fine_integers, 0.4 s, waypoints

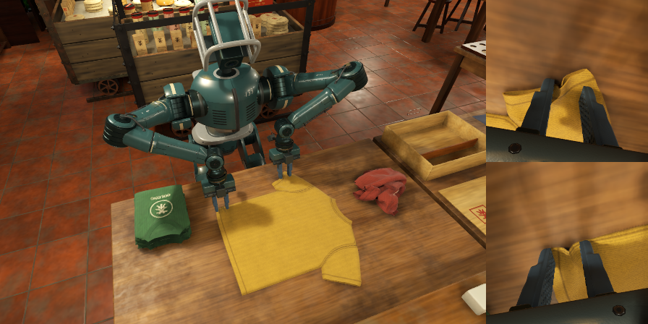R 407 -147 815, 18 0 -98, 2 100 0, 28. L 333 138 815, 18 1 -98, -1 100 1, 28. Base. Camera 1102 -277 1691, -70 22 -68, 32 95 -2
40689,-14655,81488,269,29599,-1,2791,33251,13791,81539,-130,29608,151,2804,0,0,0

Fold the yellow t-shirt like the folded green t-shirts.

40687,-14470,81296,260,29587,-44,1820,33251,13793,81338,-136,29591,94,1828,-27,6,0
